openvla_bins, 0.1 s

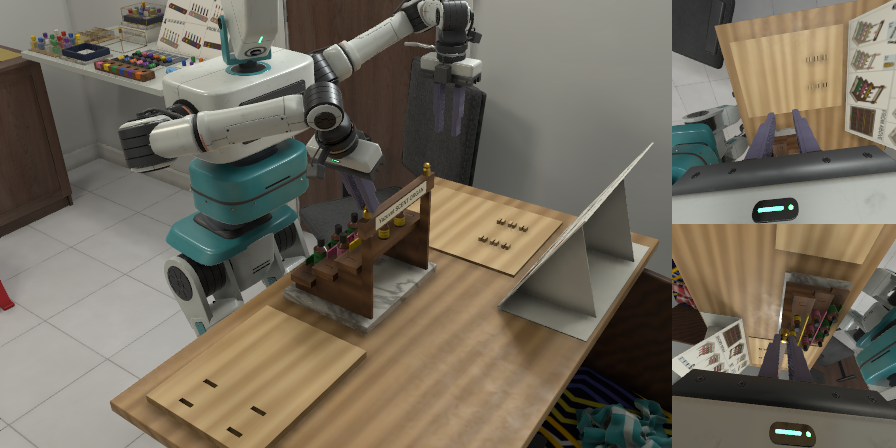R 58 -39 1317, 30 57 76, -80 -28 53, 14. L 258 -222 1631, 3 86 51, 80 28 -53, 32. Base. Camera 922, -3 -86 -51

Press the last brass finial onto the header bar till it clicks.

128 128 128 128 128 128 0 128 128 128 128 128 128 64 128 128 128
